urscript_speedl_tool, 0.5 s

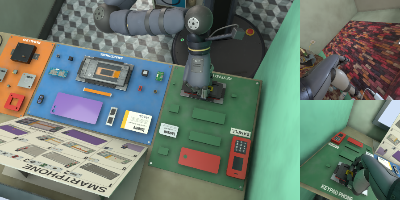R 79 785 328, 24 97 -7, -29 0 -96, 3, tips 17 33 106, 18 58 108, 7 44 72, -10 40 64, -21 40 57. L 522 519 314, -40 -5 -91, -86 36 36, 96, tips 15 12 123, 21 -106 124, 4 -106 125, -13 -107 122, -28 -104 102. Camera 804, -12 93 36, 99 13 0

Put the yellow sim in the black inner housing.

speedl(in_tool([0.000, 0.000, 0.000, 0.00, 0.00, 0.00]), a=5) # right
rq_move(233) # right
set_thumb([0.000, -0.007, 0.000]) # right
set_index([-0.002, 0.012, 0.001]) # right
set_middle([0.000, 0.000, 0.005]) # right
set_ring([0.000, 0.000, 0.000]) # right
set_little([-0.001, 0.000, 0.002]) # right
speedl(in_tool([0.000, 0.000, 0.000, 0.00, 0.00, 0.00]), a=5) # left
rq_move(0) # left
set_thumb([0.000, 0.000, 0.000]) # left
set_index([0.000, 0.000, 0.000]) # left
set_middle([0.000, 0.000, 0.000]) # left
set_ring([0.000, 0.000, 0.000]) # left
set_little([0.000, 0.000, 0.000]) # left
